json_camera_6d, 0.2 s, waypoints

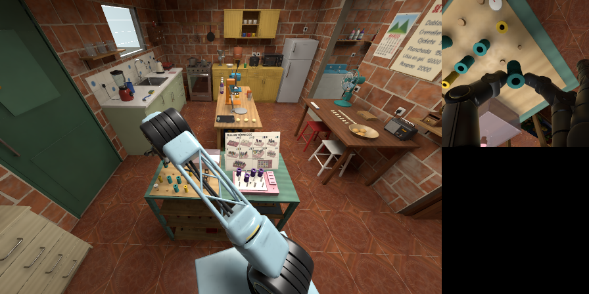R -398 99 1036, -7 71 70, -68 -55 48, 24, tips 0 -25 176, 30 103 173, 0 23 177, -30 105 172. Base. Head -15 41. Camera 1766, 0 -76 -65
{"arm": {"position": [-0.398, 0.099, 1.036], "rotation": [-0.725, 0.446, -0.524, -0.685, -0.545, 0.483], "gripper": 0.024, "thumb": [0.000, -0.025, 0.176], "index": [0.030, 0.103, 0.173], "middle": [0.000, 0.023, 0.177], "ring": [-0.030, 0.105, 0.172]}, "base": [0.000, 0.000, 0.000], "head": [-0.268, 0.708]}

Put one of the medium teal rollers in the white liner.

{"arm": {"position": [-0.349, 0.091, 1.026], "rotation": [-0.726, 0.445, -0.524, -0.684, -0.540, 0.490], "gripper": 0.009, "thumb": [0.000, -0.009, 0.170], "index": [0.030, 0.098, 0.174], "middle": [0.000, -0.002, 0.168], "ring": [-0.030, 0.108, 0.170]}, "base": [0.000, 0.000, 0.000], "head": [-0.268, 0.708]}
